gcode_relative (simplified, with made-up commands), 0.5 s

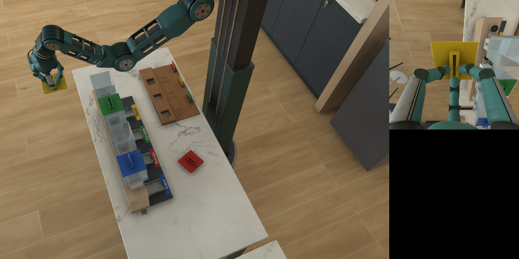R 655 -25 376, 0 0 -100, -86 50 0, 16, tips 0 -17 152, 16 9 152, -13 8 152. Base. Camera 543 933 1347, -27 -49 -83, -92 40 6

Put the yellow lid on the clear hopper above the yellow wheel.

G91 G1 X0.0 Y0.0 Z0.0 A0.0 B0.0 C0.0 S1.7
M100 (middle) -0.8 -0.1 0.9
M100 (base) -130.9 0.0 0.0
